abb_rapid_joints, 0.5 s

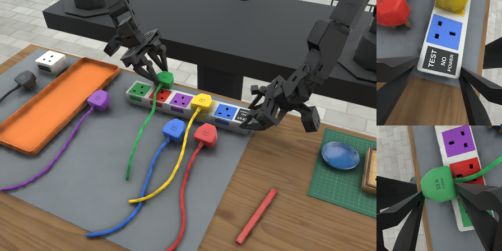R joints 50 28 104 37 32 107, 328 -55 820, -1 48 -88, 100 4 1, 47. L joints 25 23 125 70 34 56, 366 210 793, 2 -59 -81, -100 -3 0, 60. Camera 997 360 1384, -64 -32 -70, -43 90 -2
T_ROB_R: MoveAbsJ [49.6,27.7,103.9,37.4,31.6,107.4], vmax, fine, tool0;
T_ROB_R: g_MoveTo 47.1;
T_ROB_L: MoveAbsJ [24.8,23.4,124.7,69.6,34.3,56.2], vmax, fine, tool0;
T_ROB_L: g_MoveTo 59.6;

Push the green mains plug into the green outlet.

T_ROB_R: MoveAbsJ [48.1,24.4,104.8,38.2,33.5,105.8], vmax, fine, tool0;
T_ROB_R: g_MoveTo 36.4;
T_ROB_L: g_MoveTo 49.3;
